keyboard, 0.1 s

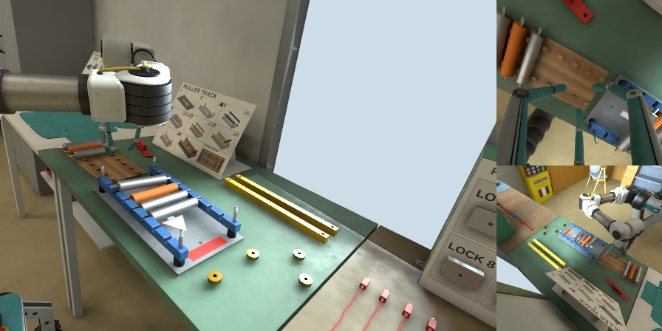R -374 360 860, -1 100 -1, 76 0 -65, 60, tips 0 -37 200, 31 19 200, -32 18 200. Base. Camera 453, 6 38 92, 99 -16 0

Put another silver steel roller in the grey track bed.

> a17 f2 w16 q1
